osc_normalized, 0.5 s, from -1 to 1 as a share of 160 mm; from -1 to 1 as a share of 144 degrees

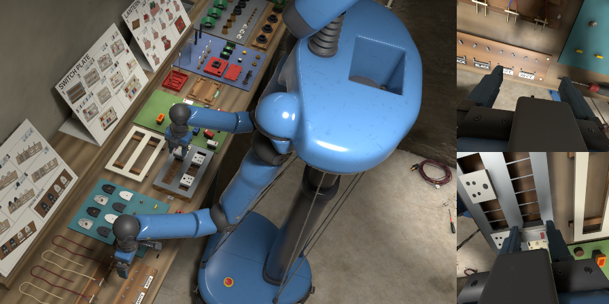R 423 -33 99, 0 -1 -100, 100 -9 0, 43. L 405 456 128, 0 0 -100, 0 -100 0, 94. Base. Camera 84 985 1508, 9 -61 -79, -95 -28 11

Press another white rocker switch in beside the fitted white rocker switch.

[-0.016, 0.013, -0.021, 0.003, -0.001, 0.005, 0.27, 0.000, 0.000, 0.000, 0.000, 0.000, 0.000, -1.00, 0.000, 0.000, 0.000]
